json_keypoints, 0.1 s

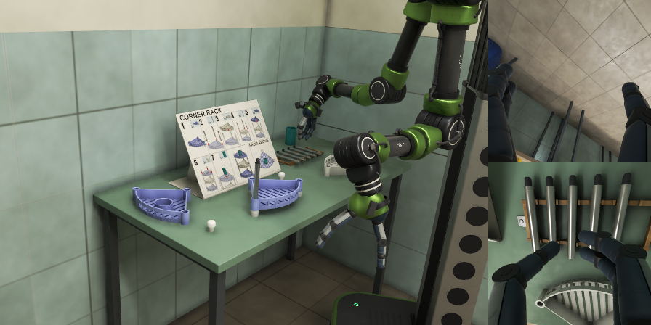R 447 -464 103, 20 10 -97, -40 -90 -18, 23, tips 0 -21 145, 12 19 147, -12 19 147. L 245 488 113, 22 24 -94, -97 -8 -25, 126, tips 0 75 145, 12 -74 147, -12 -74 147. Base. Camera 314 1475 660, 18 -92 -34, -98 -21 5
{"right": {"points": [422.7, -476.1, 219.9, 455.8, -444.8, 106.9, 438.8, -483.2, 99.3], "thumb": [0.0, -20.6, 145.5], "index": [11.5, 19.1, 146.8], "middle": [-11.5, 19.0, 146.7]}, "left": {"points": [218.8, 459.1, 226.0, 174.6, 482.4, 94.7, 315.7, 494.2, 130.6], "thumb": [0.0, 75.2, 145.4], "index": [11.5, -74.1, 146.5], "middle": [-11.5, -74.1, 146.5]}, "base": [0.0, 0.0, 0.000]}

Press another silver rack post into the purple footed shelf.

{"right": {"points": [433.9, -527.9, 211.9, 448.2, -508.1, 92.5, 427.8, -545.0, 91.4], "index": [11.5, 18.4, 146.7], "middle": [-11.5, 19.1, 146.7]}, "left": {"points": [218.7, 459.1, 226.0, 174.5, 482.5, 94.7, 315.6, 494.3, 130.6]}, "base": [-0.1, 0.2, 0.000]}
